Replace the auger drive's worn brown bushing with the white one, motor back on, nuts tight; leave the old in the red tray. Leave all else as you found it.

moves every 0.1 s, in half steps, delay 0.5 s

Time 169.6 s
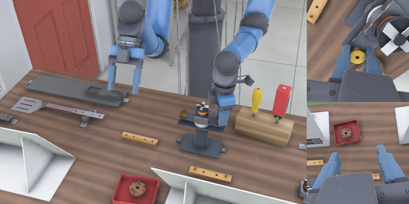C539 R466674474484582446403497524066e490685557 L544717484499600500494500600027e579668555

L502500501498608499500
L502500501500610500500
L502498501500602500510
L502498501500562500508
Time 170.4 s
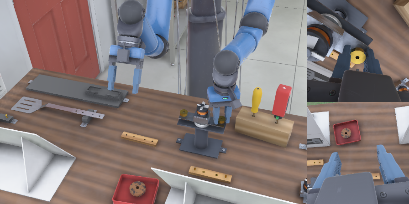C539 R466674474484582446403497524066e490685557 L544717484500600500600500499027e579668555

L500500500500492500500
L500500500500454500500
L500500500500414500500
L500500500500396500500
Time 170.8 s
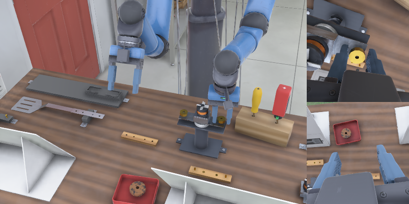C539 R466674474484582446403497524066e490685557 L544716484500600500598500481035e579668555

L499498502500392500500
L499498502500392500500
L500500500500392500500
L500500500500392500500
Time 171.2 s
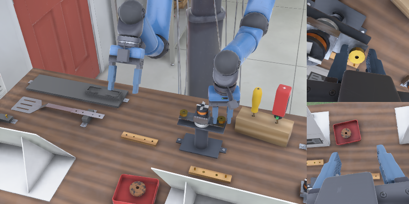C539 R466674474484582446403497524066e490685557 L544717484500600500600500504035e579668555

L500500500500390500500
L500500500500392500500
L502500501502392501500
L502498501502392501500
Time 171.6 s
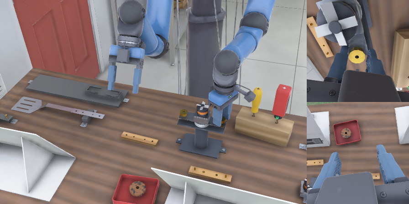C539 R466674474484582446403497524066e490685557 L544716484500600500565500576035e579668555

L500498500500392500500
L499498502500392500500
L499500502500392500500
L500500500500392500500
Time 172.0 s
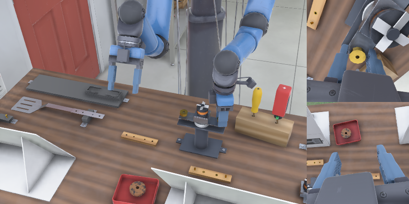C539 R466674474484582446403497524066e490685557 L544717484500600500489500599035e579668555

L500500500500392500500
L500498500500392500500
L500500500500392500500
L500500500500390500500
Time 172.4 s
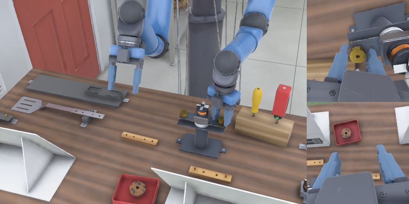C539 R466674474484582446403497524066e490685557 L544716484500600500419500559035e579668555

L500498500500390500500
L500498500499392502500
L501500503499392502500
L501500503500392500500
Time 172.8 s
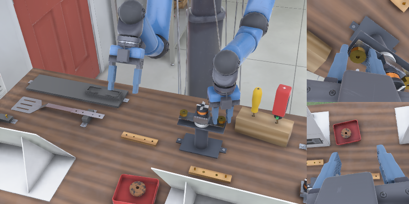C539 R466674474484582446403497524066e490685557 L544717484500600500402500482035e579668555

L500500500502392501500
L500500500500392500500
L500498500500392500500
L500498500500392500500
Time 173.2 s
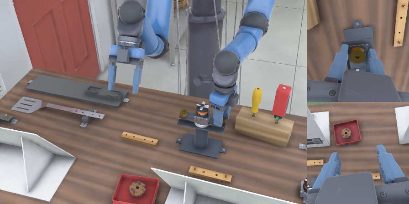C539 R466674474484582446403497524066e490685557 L544717484500600500447499415035e579668555

L500500500500398500500
L500500500500436500500
hold
hold
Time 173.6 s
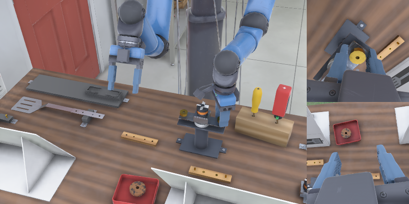C539 R466674474484582446403497524066e490685557 L544717484500600500526500403035e579668555

hold
L501500503500500500484
hold
hold
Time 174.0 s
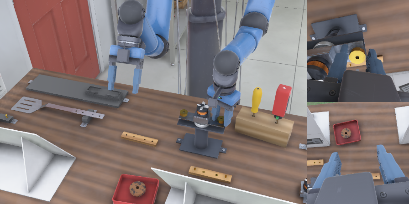C539 R466674474484582446403497524066e490685557 L544717484500600500575500434035e579668555

L500498500
hold
hold
L500498500500524500500
L500498500500568500500
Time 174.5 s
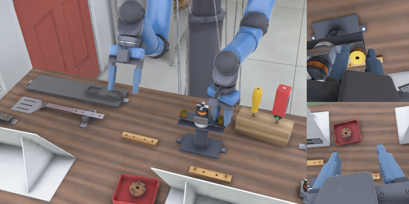C539 R466674474484582446403497524066e490685557 L544717484500600500575500434027e579668555

L500498500500598500500
L500498500500608500500
L500498500500608500500
L499498502500608500500
L499498502500608500500
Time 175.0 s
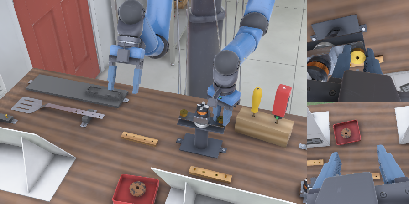C539 R466674474484582446403497524066e490685557 L544717484500600500571500429027e579668555

L499498502500610500500
L499498502500610500500
L499498502500608500500
L500498504500608500500
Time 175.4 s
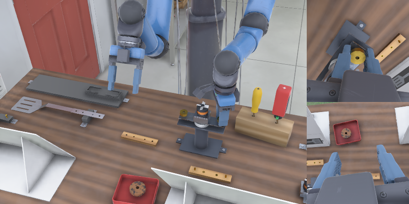C539 R466674474484582446403497524066e490685557 L544717484500600500501500400027e579668555

L500498504500608500500
L500498504500608500500
L500498504500610500500
L502498505500610500500
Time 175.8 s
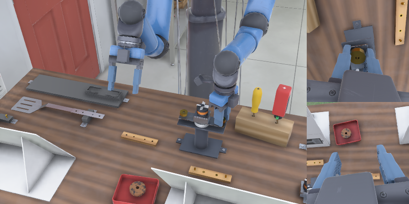C539 R466674474484582446403497524066e490685557 L544717484500600500427500432027e579668555

L503498504500608500500
L503498504500608500500
L503498504500608500500
L503498504500608500500
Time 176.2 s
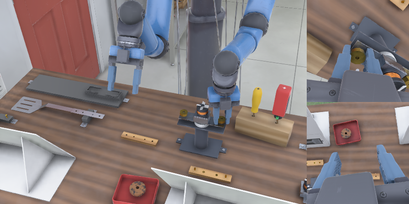C539 R466674474484582446403497524066e490685557 L544717484500600500400500507027e579668555

L504498502501608498500
L504498502500608500500
L504498502500608500500
L504498502498608499500
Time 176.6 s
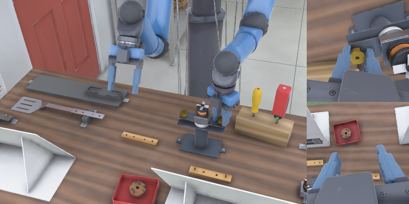C539 R466674474484582446403497524066e490685557 L543717484499600500438500578027e579668555

L504498500498608499500
L504498500498608499500
L503498499498608499500
L503498499498608499500
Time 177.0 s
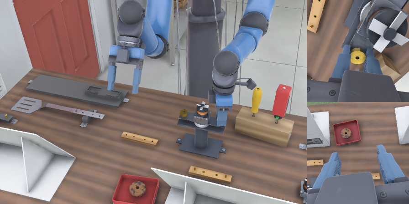C539 R466674474484582446403497524066e490685557 L543717484499600500515500599027e579668555

L503498499498610499500
L503498499500584500510
L503498499500540500508
hold
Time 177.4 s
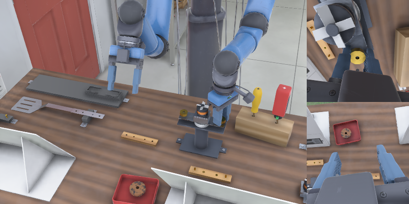C539 R466674474484582446403497524066e490685557 L544717484500600500582500557027e579668555

hold
L500500500
hold
L499500502500476500500
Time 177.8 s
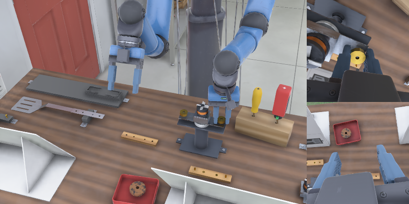C539 R466674474484582446403497524066e490685557 L544717484500600500599500485027e579668555

L499500502500432500500
L500500500500402500500
L500498500500392500500
L502498501500392500500
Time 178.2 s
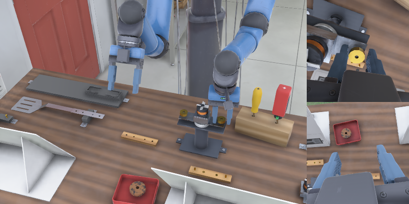C539 R466674474484582446403497524066e490685557 L544717484500600500598500481035e579668555

L502500501500392500500
L500500500500392500500
L499500502500390500500
L499500502500392500500
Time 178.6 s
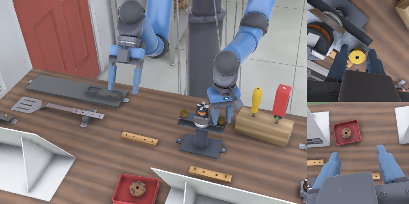C539 R466674474484582446403497524066e490685557 L544717484500600500597500524035e579668555

L500500500500392500500
L500498500502392501500
L500498500502392501500
L500500500500392500500
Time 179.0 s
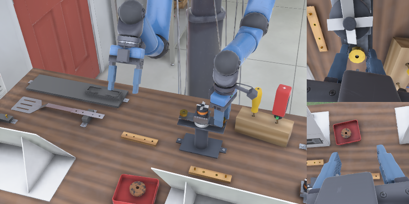C539 R466674474484582446403497524066e490685557 L544717484500600500548500588035e579668555

L500500500500392500500
L501498503500392500500
L502498501500392500500
L500500500500392500500
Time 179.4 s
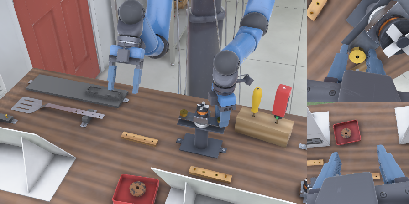C539 R466674474484582446403497524066e490685557 L544717484500600500469500595035e579668555

L500500500500392500500
L500500500500392500500
L500500500500390500500
L500498500499390502500
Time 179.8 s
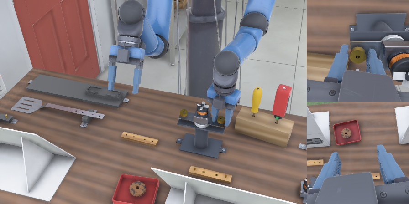C539 R466674474484582446403497524066e490685557 L544717484500600500409500542035e579668555

L499498502499392502500
L501500503500392500500
L500500500502392501500
L500500500502392501500
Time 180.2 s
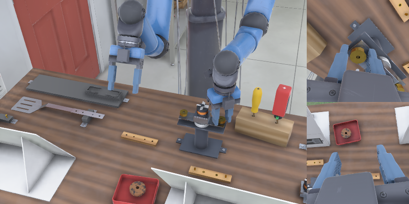C539 R466674474484582446403497524066e490685557 L544717484500600500408500462035e579668555

L500498500500392500500
L500498500500392500500
L500500500500392500500
L500500500500416500500
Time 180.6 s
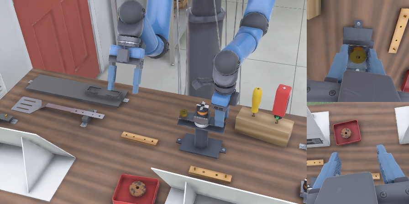C539 R466674474484582446403497524066e490685557 L544717484500600500466500406035e579668555

L499498502500460500500
hold
L502500501
hold
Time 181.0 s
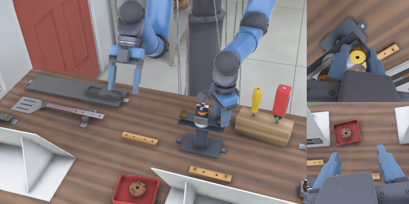C539 R466674474484582446403497524066e490685557 L544717484500600500545500411035e579668555

L500500500
L500500500500500500484
hold
hold
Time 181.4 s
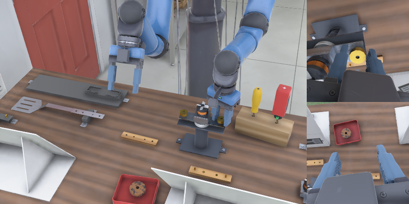C539 R466674474484582446403497524066e490685557 L544717484500600500575500434035e579668555

hold
hold
hold
L500498500500508500500
L500498500500546500500
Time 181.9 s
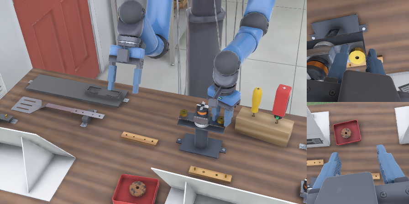C539 R466674474484582446403497524066e490685557 L544717484500600500575500434032e579668555

L500498500498586499500
L500498500498604499500
L500498500500608500500
L500498500500608500500
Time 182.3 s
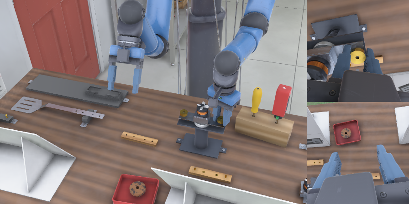C539 R466674474484582446403497524066e490685557 L544717484500600500575500434027e579668555

L499498502500608500500
L499498502500608500500
L499498502500608500500
L501498503500610500500
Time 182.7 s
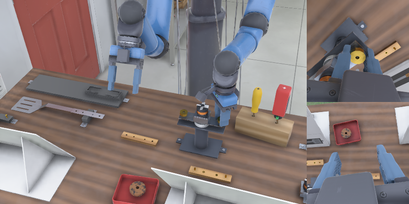C539 R466674474484582446403497524066e490685557 L544717484500600500521500402027e579668555

L501498503499610502500
L501498503499608502500
L501498503500608500500
L501498503500608500500
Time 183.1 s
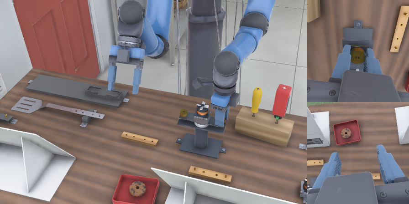C539 R466674474484582446403497524066e490685557 L544717484500600500443500418027e579668555

L501498503500608500500
L501498503500608500500
L503498504500608500500
L503498504500610500500
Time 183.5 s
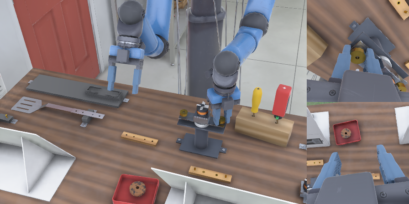C539 R466674474484582446403497524066e490685557 L544717484500600500401500487027e579668555

L503498504500610500500
L503498504500608500500
L504498502500608500500
L504498502500608500500
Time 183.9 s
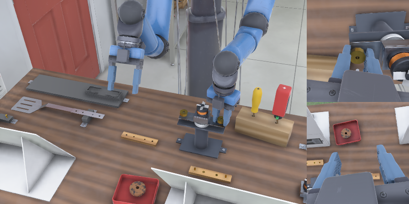C539 R466674474484582446403497524066e490685557 L544717484500600500423500563027e579668555

L504498502500608500500
L504498502500608500500
L502498501500608500500
L502498501500608500500
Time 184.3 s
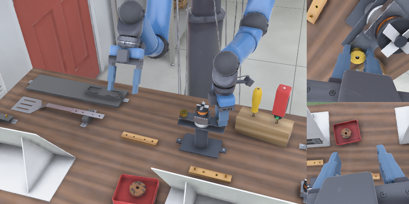C539 R466674474484582446403497524066e490685557 L543717484500600500494500600027e579668555

L502498501500610500500
L502498501499610502500
L502498501499600502510
L502498501500562500508
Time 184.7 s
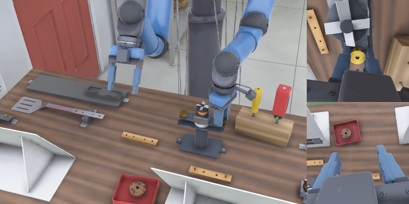C539 R466674474484582446403497524066e490685557 L544717484500600500569500572027e579668555

L502498501500522500500
hold
hold
L500500500
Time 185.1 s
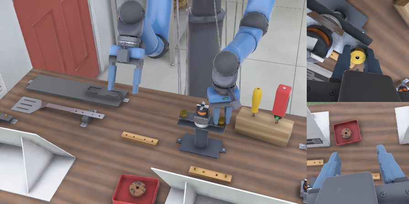C539 R466674474484582446403497524066e490685557 L544717484500600500600500499027e579668555

L500500500500492500500
L500500500500454500500
L500500500500414500500
L500500500500396500500
